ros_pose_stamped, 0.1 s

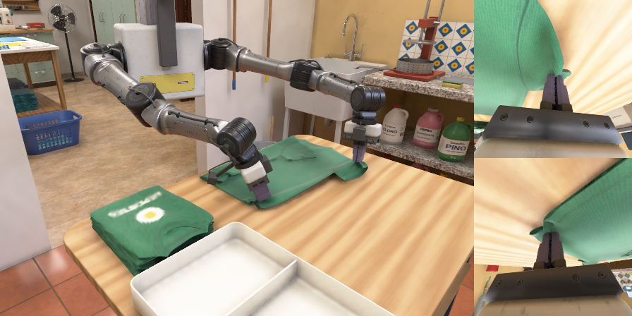R 721 47 29, 14 38 -91, -96 28 -3, 2. L 698 395 57, 12 -12 -99, 87 49 5, 2. Base. Camera 1373 -365 482, -81 42 -42, 45 89 1
right_pose: {position: {x: 0.7213, y: 0.0475, z: 0.0290}, orientation: {x: -0.590, y: 0.780, z: 0.112, w: 0.173}}
right_gripper: {position: 0.0019}
left_pose: {position: {x: 0.6980, y: 0.3947, z: 0.0568}, orientation: {x: 0.503, y: 0.860, z: -0.019, w: 0.083}}
left_gripper: {position: 0.0016}
base: {forward: 0.0000, left: 0.0000, turn_left: 0.000}

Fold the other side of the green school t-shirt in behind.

right_pose: {position: {x: 0.7183, y: 0.0467, z: 0.0317}, orientation: {x: -0.618, y: 0.758, z: 0.118, w: 0.173}}
right_gripper: {position: 0.0000}
left_pose: {position: {x: 0.6888, y: 0.3916, z: 0.0686}, orientation: {x: 0.514, y: 0.853, z: -0.012, w: 0.085}}
left_gripper: {position: 0.0000}
base: {forward: 0.0000, left: 0.0001, turn_left: 0.000}
